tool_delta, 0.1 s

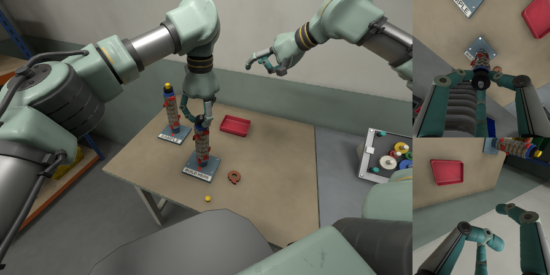R 175 238 558, -47 71 52, -47 -71 53, 55, tips 0 28 102, 34 19 147, -35 20 147. L -14 315 389, 0 100 -2, 59 2 80, 30, tips 0 22 146, 21 -12 146, -20 -11 146. Base. Head -22 45. Camera 550, 0 71 70, 100 0 0

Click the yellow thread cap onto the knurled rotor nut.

R500500500500500500501t500500499i500500500m500500500 L500500500500500502483t500478488i471516481m529517481 B500500500 E501500
